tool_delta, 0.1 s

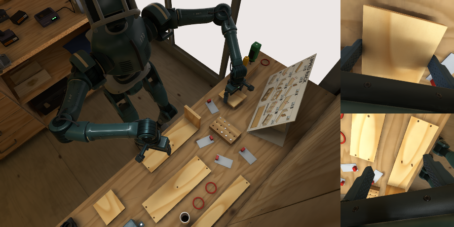R -122 887 321, 5 100 2, -96 4 28, 87. L 273 1107 720, 1 100 -1, -77 0 -64, 110. Base. Camera 1147, -7 87 49, 100 8 0

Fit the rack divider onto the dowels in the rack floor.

R487497493507493478460 L502534469494507510490 B500500500
